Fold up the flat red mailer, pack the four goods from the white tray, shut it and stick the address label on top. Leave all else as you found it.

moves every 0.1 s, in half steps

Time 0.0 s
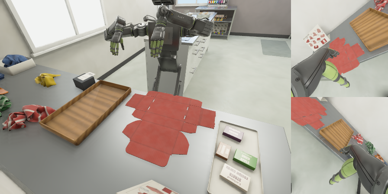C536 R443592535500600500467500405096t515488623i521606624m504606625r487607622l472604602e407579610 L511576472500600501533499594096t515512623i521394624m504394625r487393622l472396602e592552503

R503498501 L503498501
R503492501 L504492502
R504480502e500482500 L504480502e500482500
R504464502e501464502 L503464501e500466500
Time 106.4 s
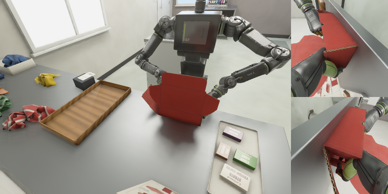C536 R518632409453547425585500447000t516536607i519549608m506546562r490543556l478541551e485610524 L569637388480565426595495469015t515461622i521429625m504432624r487432621l473430609e669578435

Lt504473486
Lt504472486i499517496m501510497r500501500l500501500
Lt503480491i499512497m500507498
Lt501494498i500503499m500502499
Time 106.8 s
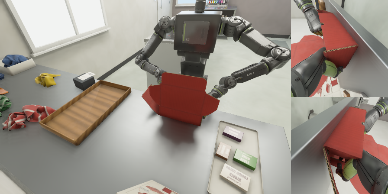C536 R518632409453547425585500447000t516536607i519549608m506546562r490543556l478541551e485610524 L569637388480565426595495469014t515460622i521430625m504432624r487433621l473431609e669578435

Lt500501500i500498500m500498500r500498500l500498500
Lt500503500i500496500m500496500r500496500l500496500
Lr500497500l500497500
hold
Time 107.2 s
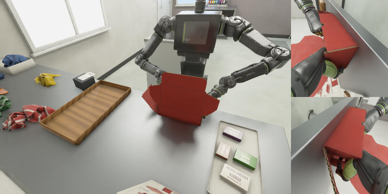C536 R518632409453547425585500447000t516536607i519549608m506546562r490543556l478541551e485610524 L568636388479564426595495468023t515465623i521426625m504429625r487430621l473428609e669578435

Lm500501500
L501496502m500503500
Lt500506502i500499501m500504501r500504500l500505500
L500496500
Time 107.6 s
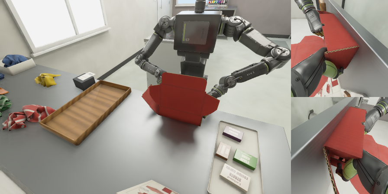C536 R518632409453547425585500447000t516536607i519549608m506546562r490543556l478541551e485610524 L568636389479564427595495468023t515466623i521425625m504430625r487431621l473429609e669578435

Lt501497500i500504500m500501500r500501500l500501500
Lt502482494i500511498m500504498
Lt504469486i499518495m500507496
Lt504471485i499517495m501508497
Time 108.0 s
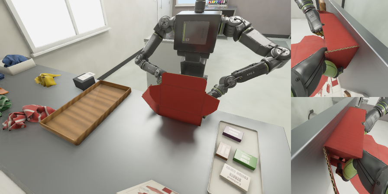C536 R518632409453547425585500447000t516536607i519549608m506546562r490543556l478541551e485610524 L568636388479564426595495469016t515462622i521429625m504432625r487432621l473430609e669578434

L498496504499500503500t503477489m501509497r500502500l499502500
L498494504502502511500t504476488i500516495m501510497
L498494504508502519500t504475488i500517495m500510497
L499494503507500522500t504474487m500510497r500502500l500502500
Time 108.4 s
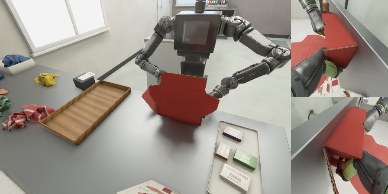C536 R518632409453547425585500447000t516536607i519549608m506546562r490543556l478541551e485610524 L569636388474565428595502468013t515460622i521432624m505433624r487433621l472432609e670578436

L499494503506500520500t504473487
L499496503503500512500t505472486i499515496m500511497r501505499
Li499514496l500501500
hold
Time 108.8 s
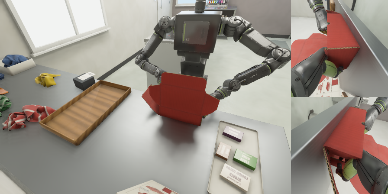C536 R518632409453547425585500447000t516536607i519549608m506546562r490543556l478541551e485610524 L569636388470565430595511469012t515461622i522434624m505434625r488434622l472433609e672580437

hold
Lt504479490i499509497m500507497r500504499
Lt501494498i500503499m500502499r500501500
Lt500501500i500499500m500499500r500499500l500498500
Lt500503500i500497500m500497500r500497500l500496500
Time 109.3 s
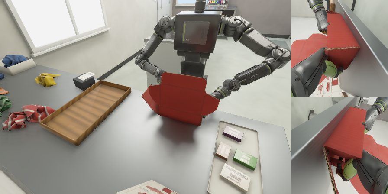C536 R518632409453547425585500447000t516536607i519549608m506546562r490543556l478541551e485610524 L568635388469565430594511469016t515463623i522433624m505433625r488433622l472433609e672580437

L500498500499500503500r500497500
L500498500r500498500
L500500500499500498500r500501500
L498504501496500491500r500501500
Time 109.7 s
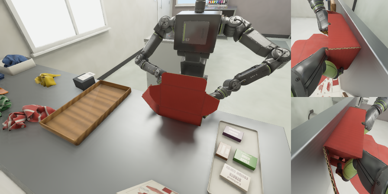C536 R518632409453547425585500447000t516536607i519549608m506546562r490543556l478541551e485610524 L568635388469564430594512469021t515465623i521430625m505430625r488431622l472430609e672580437

L497508502493500483500
L497510502493500478500t500499500
L498508501494500480500i500502500m500501500
L501506502497500488500m500502500
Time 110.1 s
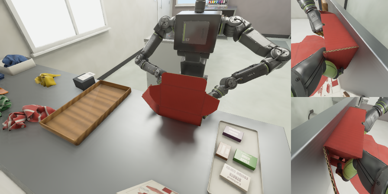C536 R518632409453547425585500447000t516536607i519549608m506546562r490543556l478541551e485610524 L568637388477564427595497468021t515465623i521429625m505430625r488432622l472430609e669579435

hold
hold
Lt500504501i500500501r500503500l500503500
Lt502490497i499507499m500504498
Lt503477491i499514497m500508497
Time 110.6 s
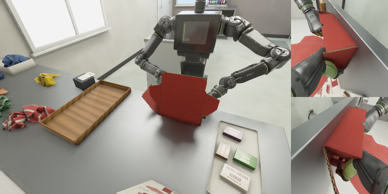C536 R518632409453547425585500447000t516536607i519549608m506546562r490543556l478541551e485610524 L568637389478564427595495468021t515466623i521429625m504432625r488434622l472432609e669578435

Lt504469485i499519494m500510496
Lt504472486m500509497
Lt504472486i500517495m500510497r500502500l500502500
hold
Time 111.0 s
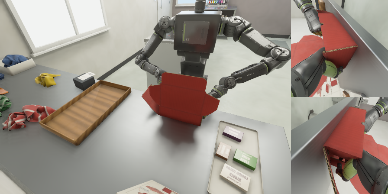C536 R518632409453547425585500447000t516536607i519549608m506546562r490543556l478541551e485610524 L569637388480565427595495469013t515461622i521433625m504434624r488435622l472433609e669578435

L497500502498502501500m500510497l500502500
hold
Lt505472486
Lt503480491i499511497m500507498
Lt501494498i500503499m500502499
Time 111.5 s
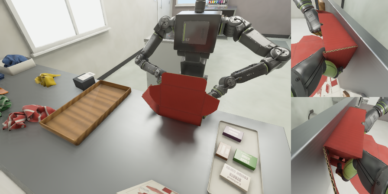C536 R518632409453547425585500447000t516536607i519549608m506546562r490543556l478541551e485610524 L568637388480565426595494469012t515461622i521434625m504435625r488436622l473435609e669578435

Lt500501500i500499500m500499500r500499500l500498500
Lt500503500i500497500m500497500r500496500l500496500
Li500498500
hold
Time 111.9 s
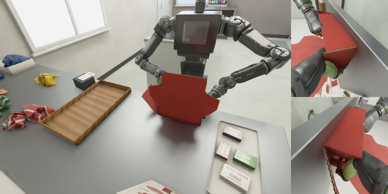C536 R518632409453547425585500447000t516536607i519549608m506546562r490543556l478541551e485610524 L568637389479565427595495468020t515465623i521430625m504432625r488433622l473431609e669578435

Lm500499500
L500496500
L500492500t501506502i500499500m500504500r500506500l500505500
hold
